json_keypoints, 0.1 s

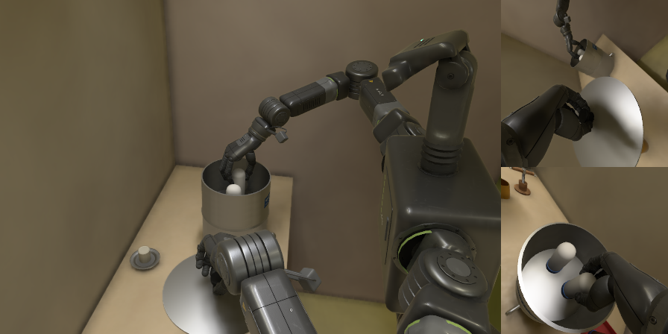R 473 -269 209, 0 1 -100, 84 55 1, 34, tips 14 23 124, 23 71 126, 4 73 126, -12 64 122, -28 66 109. L 392 203 307, 34 -1 -94, -20 98 -8, 18, tips 14 -32 124, 22 -64 126, 4 -66 125, -12 -60 122, -28 -63 110. Base. Camera 255 658 854, 17 -83 -54, -97 -22 4
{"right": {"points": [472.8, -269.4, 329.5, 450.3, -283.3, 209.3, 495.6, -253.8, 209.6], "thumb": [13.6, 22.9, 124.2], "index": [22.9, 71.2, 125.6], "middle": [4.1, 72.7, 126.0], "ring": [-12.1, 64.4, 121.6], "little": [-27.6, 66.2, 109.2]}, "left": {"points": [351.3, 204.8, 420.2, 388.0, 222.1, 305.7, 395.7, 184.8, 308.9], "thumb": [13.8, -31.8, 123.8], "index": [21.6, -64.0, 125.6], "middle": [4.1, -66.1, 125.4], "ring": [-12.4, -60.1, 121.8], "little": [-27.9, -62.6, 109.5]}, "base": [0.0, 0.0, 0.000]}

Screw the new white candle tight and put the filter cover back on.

{"right": {"points": [474.5, -268.2, 329.6, 456.5, -276.3, 209.6, 492.7, -260.4, 209.6], "thumb": [21.7, 66.8, 104.2], "index": [20.5, 44.6, 116.6], "middle": [4.9, 55.1, 119.8], "ring": [-12.1, 64.3, 121.6], "little": [-27.6, 66.6, 109.2]}, "left": {"points": [351.0, 205.0, 421.2, 389.3, 214.9, 307.3, 394.0, 192.0, 309.3], "thumb": [15.3, -42.8, 120.8], "index": [20.8, -54.5, 122.5], "middle": [4.2, -63.1, 124.4], "ring": [-12.4, -60.2, 121.8], "little": [-27.9, -62.7, 109.5]}, "base": [-0.1, 0.1, 0.000]}
